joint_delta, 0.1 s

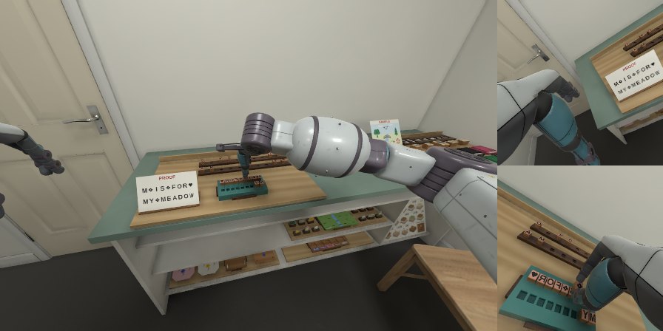R joints 116 48 -76 116 43 -86 75, 793 -156 901, 15 -1 -99, 98 -16 15, 6, tips 21 39 153, 24 74 155, 9 56 78. L joints 103 69 -36 126 73 -97 47, 636 333 1045, 0 0 -100, -100 0 0, 119, tips 22 14 152, 30 -130 154, 6 -130 154. Torso joints 280. Base. Head -16 31. Camera 264 -24 1252, 82 -23 -52, -27 -96 0

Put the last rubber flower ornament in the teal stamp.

R489535497546495499515494t501510498i501491497m500500500 L501499499499499499499500 B500500500 E501500
